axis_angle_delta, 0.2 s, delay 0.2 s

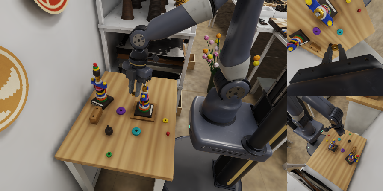R 435 78 216, 8 16 -98, -90 43 0, 21. Base. Camera 310 577 677, 12 -72 -68, -98 -19 2

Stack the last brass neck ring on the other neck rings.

position: -2.6 -8.1 0.2; rotation: -0.03 0.00 1.00 14.1; gripper: 1.2
base: 0.0 0.0 0.0
